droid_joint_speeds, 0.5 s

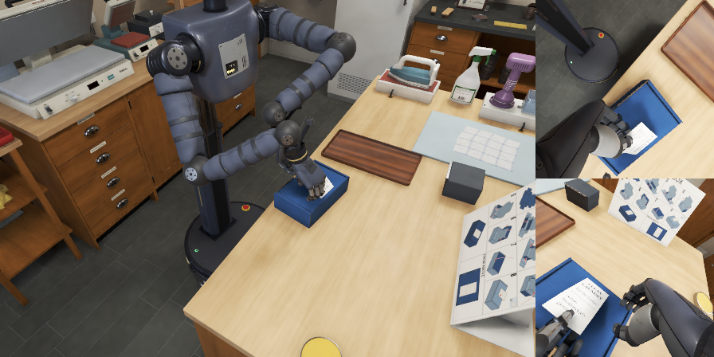R joints 29 18 -28 107 28 -99 32, 510 -112 1018, -26 12 -96, 96 12 -25, 32, tips 15 23 125, 21 70 125, 4 70 125, -12 70 122, -27 72 109. L joints 89 -1 -115 103 66 -80 -73, 449 -33 1012, 84 5 -55, 55 -16 82, 0, tips 15 -40 124, 21 -52 126, 4 -49 125, -13 -47 121, -28 -49 109. Torso joints 846. Base. Camera 931 -814 1799, -47 57 -68, 78 63 -1

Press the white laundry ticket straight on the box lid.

[0.02, -0.17, -0.26, -0.15, -0.17, 0.12, 0.17, 0.68, 0.000, 0.000, 0.000, 0.000, 0.000, 0.000, 0.000, 0.000, 0.000, 0.000, 0.000, 0.000, 0.000, 0.000, 0.000, -0.21, 0.00, -0.02, -0.02, -0.20, -0.05, 0.05, 1.00, 0.000, 0.000, 0.000, 0.000, 0.000, 0.000, 0.000, 0.000, 0.000, 0.000, 0.000, 0.000, 0.000, 0.000, 0.000, 0.002, 0.000, 0.000, 0.000]
